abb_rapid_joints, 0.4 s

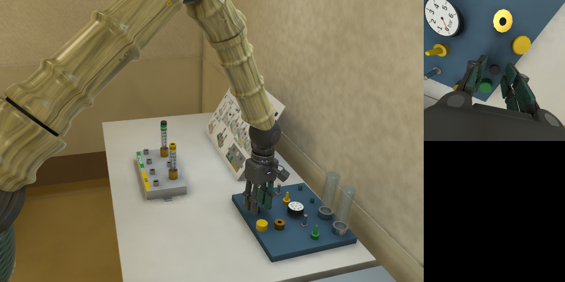R joints 130 7 -7 101 2 -29 96, 745 -346 57, -1 0 -100, -95 31 0, 40. Torso joints 691. Base. Camera -102 -822 743, 71 54 -45, 62 -78 3
MoveAbsJ [129.9,7.1,-7.4,100.8,2.1,-29.0,96.2], vmax, fine, tool0;
g_MoveTo 39.6;
Set_torso [691.0];
Set_base [0.0,0.0,0.0];

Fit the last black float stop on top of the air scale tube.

MoveAbsJ [129.1,7.1,-7.3,100.7,2.2,-28.2,96.0], vmax, fine, tool0;
